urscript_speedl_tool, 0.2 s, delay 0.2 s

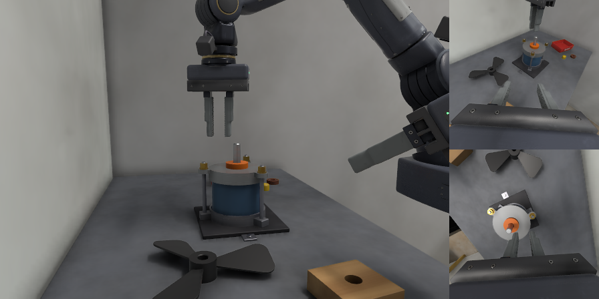R -11 60 626, 0 100 0, -99 0 14, 23. L 187 78 420, -64 53 55, 65 0 76, 56. Base. Camera 235, 0 15 99, 100 1 0

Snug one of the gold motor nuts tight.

speedl(in_tool([0.034, 0.063, 0.008, 0.02, 0.00, -1.61]), a=5) # right
rq_move(202) # right
speedl(in_tool([0.000, 0.000, 0.000, 0.00, 0.00, 0.00]), a=5) # left
rq_move(126) # left
set_base([0.000, 0.000, 0.00])
